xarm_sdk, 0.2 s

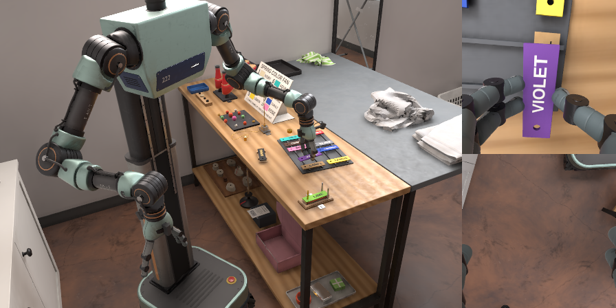R 347 -384 146, 0 0 -100, 0 100 0, 126, tips 0 -75 146, 12 74 147, -12 74 147. L 381 425 66, 10 5 -99, 80 -59 5, 25, tips 0 21 145, 12 -21 146, -12 -21 146. Base. Camera 1056 -906 976, -55 66 -51, 79 60 -7
right.set_servo_cartesian([346.6, -383.9, 146.3, -180.0, -0.1, -180.0])
right.set_gripper_position(850)
right.move_thumb(0.0, -74.9, 145.6)
right.move_index(11.5, 73.7, 146.7)
right.move_middle(-11.5, 73.7, 146.7)
left.set_servo_cartesian([381.3, 425.2, 65.6, 177.1, -5.9, 53.8])
left.set_gripper_position(166)
left.move_thumb(0.0, 20.9, 144.9)
left.move_index(11.5, -20.8, 146.0)
left.move_middle(-11.5, -20.9, 146.0)
base.move(0.0, 0.0, 0.0)

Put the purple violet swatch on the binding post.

right.set_servo_cartesian([346.9, -384.3, 146.0, -180.0, -0.2, -180.0])
right.move_index(11.5, 73.6, 146.8)
right.move_middle(-11.5, 73.6, 146.8)
left.set_servo_cartesian([410.5, 379.6, 75.8, 171.1, -13.4, 56.2])
left.set_gripper_position(66)
left.move_thumb(0.0, 6.8, 139.9)
left.move_index(11.5, -8.9, 142.1)
left.move_middle(-11.5, -9.0, 142.0)
